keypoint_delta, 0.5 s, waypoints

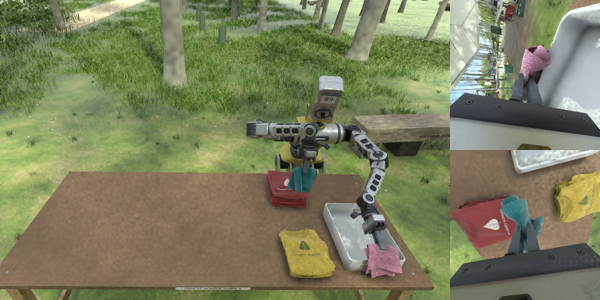R 406 811 1085, -1 99 -17, 0 -17 -99, 8. L 661 942 740, 1 35 -94, 0 94 35, 8. Base. Camera 1803, 1 54 84, 100 -2 0

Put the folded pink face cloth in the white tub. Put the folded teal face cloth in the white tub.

R500500500500499495500500504 L499518553498550536499564528
